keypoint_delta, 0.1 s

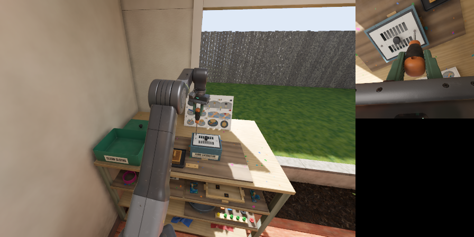R 122 404 733, 0 100 0, -87 0 49, 31. Camera 1577, 0 52 86, 100 0 0

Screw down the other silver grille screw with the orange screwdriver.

R500513501491500504508500495
